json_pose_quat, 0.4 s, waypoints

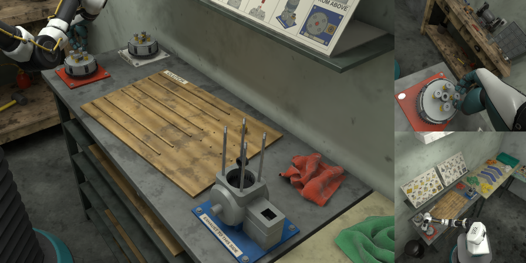R 530 -272 104, 1 -1 -100, 39 92 0, 19, tips 15 30 125, 24 64 126, 6 63 125, -10 40 66, -21 39 59. Base. Camera -761 -871 759, 78 10 -61, 13 -99 0
{"arm": {"position": [0.530, -0.272, 0.104], "rotation": [0.006, 0.198, 0.980, -0.003], "gripper": 0.019, "thumb": [0.015, 0.030, 0.125], "index": [0.024, 0.064, 0.126], "middle": [0.006, 0.063, 0.125], "ring": [-0.010, 0.040, 0.066], "little": [-0.021, 0.039, 0.059]}, "base": [0.000, 0.000, 0.000]}

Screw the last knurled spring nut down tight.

{"arm": {"position": [0.531, -0.271, 0.100], "rotation": [0.003, -0.065, 0.998, 0.000], "gripper": 0.018, "ring": [-0.010, 0.040, 0.065]}, "base": [0.000, 0.000, -0.001]}
